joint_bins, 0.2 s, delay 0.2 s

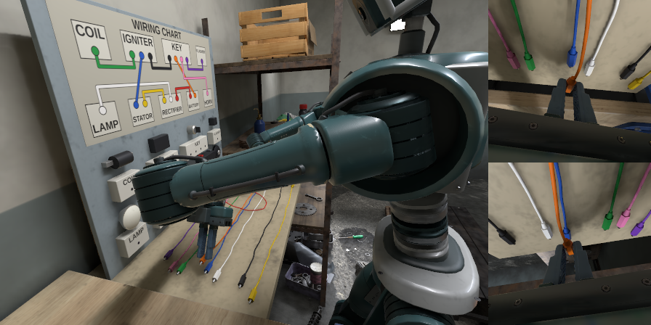R joints 71 45 -92 83 -133 88 -63, 538 -380 56, 17 -55 -82, 95 30 0, 13. L joints 76 27 -100 94 71 -107 165, 416 197 58, -11 52 -84, -99 -10 7, 13. Torso joints 467. Base. Camera 51 579 471, 49 -81 -32, -87 -50 -6

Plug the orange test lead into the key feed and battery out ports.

129 159 124 171 119 124 122 0 137 133 122 158 143 134 128 1 127 128 128 128
